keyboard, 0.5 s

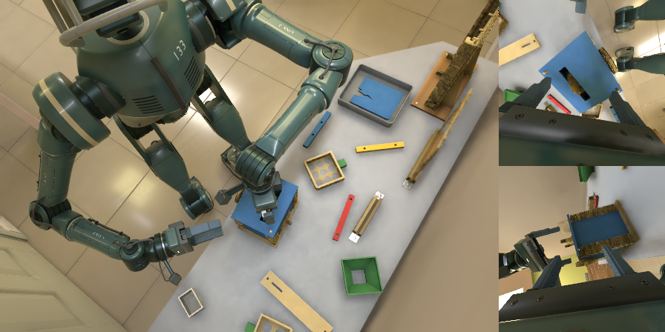R -186 906 179, 94 14 32, -13 99 -4, 78. L -63 854 243, 0 100 -1, -22 1 97, 110. Base. Camera 1045, -11 93 35, 99 11 0

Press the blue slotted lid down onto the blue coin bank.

L> a5 r59 w32 k11 l2
